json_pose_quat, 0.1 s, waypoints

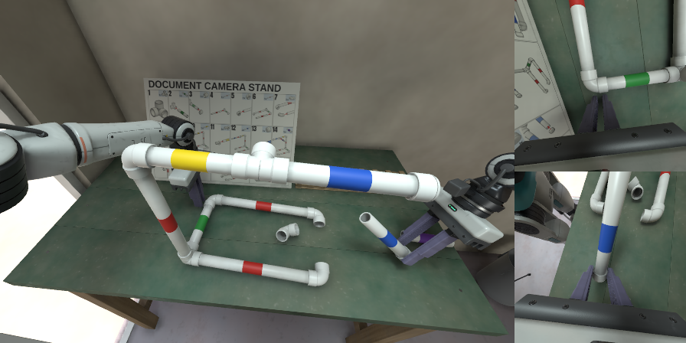R 307 -406 50, -8 42 -90, 97 -17 -17, 33. L 581 98 17, 0 0 -100, -94 34 0, 12. Base. Head -10 44. Camera 151 -14 536, 71 -12 -69, -17 -98 0
{"right": {"position": [0.307, -0.406, 0.050], "rotation": [0.195, -0.760, -0.612, -0.103], "gripper": 0.033}, "left": {"position": [0.581, 0.098, 0.017], "rotation": [0.002, 0.574, -0.819, -0.002], "gripper": 0.012}, "base": [0.000, 0.000, 0.000], "head": [-0.174, 0.767]}

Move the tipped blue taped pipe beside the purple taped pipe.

{"right": {"position": [0.314, -0.409, 0.050], "rotation": [0.173, -0.767, -0.614, -0.069], "gripper": 0.023}, "left": {"position": [0.581, 0.098, 0.018], "rotation": [0.002, 0.574, -0.819, 0.001]}}
